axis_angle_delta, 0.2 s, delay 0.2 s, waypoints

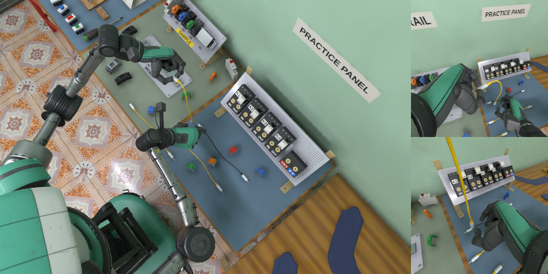R 573 95 130, 42 38 -83, 62 -78 -4, 11, tips 18 28 107, 18 66 107, 6 44 75, -10 40 66, -22 39 59. L 593 180 329, -1 -57 -82, -100 1 0, 1, tips 17 -35 106, 19 -55 108, 7 -45 63, -10 -43 56, -22 -42 51. Base. Camera 382 -212 1125, 19 23 -95, 77 -64 0

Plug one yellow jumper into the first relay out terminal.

right position: 1.6 1.4 -0.1; rotation: 0.99 0.04 0.11 0.7; gripper: 1.2; thumb: 0.0 0.0 0.0; index: 0.0 0.0 0.0; middle: 0.0 0.0 0.0; ring: 0.0 0.0 0.0; little: 0.1 0.0 0.0
left position: 0.0 0.1 -0.1; rotation: 0.96 -0.15 0.22 0.7; gripper: 0.0; thumb: 0.1 -0.2 -0.1; index: 0.1 0.3 -0.1; middle: 0.0 0.1 0.1; ring: 0.0 0.0 0.0; little: 0.1 0.1 0.1
base: 0.0 0.0 0.0
